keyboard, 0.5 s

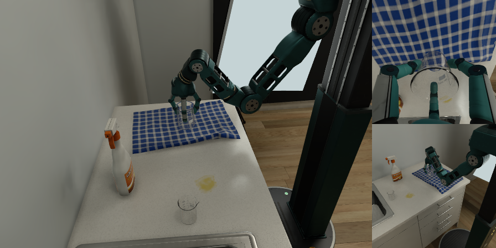R -33 569 917, 0 100 0, 86 -1 -51, 62, tips 0 -38 152, 34 20 152, -36 21 152. Camera 688, -3 56 83, 100 5 0

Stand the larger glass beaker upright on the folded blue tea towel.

> a19 f23 w86 e10 x15
